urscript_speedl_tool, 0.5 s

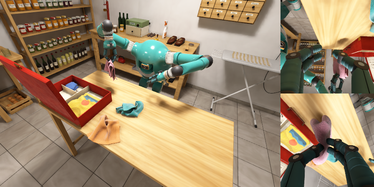R -197 445 933, 5 99 -14, 89 2 46, 3, tips 0 -15 145, 12 5 147, -12 5 147. L 104 557 849, -67 62 42, -53 0 -85, 24, tips 0 21 146, 12 -20 146, -12 -20 146. Base. Camera 714, 3 63 78, 100 -5 0

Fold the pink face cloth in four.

speedl(in_tool([-0.031, 0.069, -0.004, -0.01, 0.00, -0.52]), a=5) # right
rq_move(255) # right
set_thumb([0.000, 0.000, 0.000]) # right
set_index([0.000, 0.000, 0.000]) # right
set_middle([0.000, 0.000, 0.000]) # right
speedl(in_tool([-0.047, 0.012, 0.066, -0.03, -0.47, -0.02]), a=5) # left
rq_move(206) # left
set_thumb([0.000, 0.000, 0.000]) # left
set_index([0.000, 0.000, 0.000]) # left
set_middle([0.000, 0.000, 0.000]) # left
set_base([0.000, 0.000, 0.000])
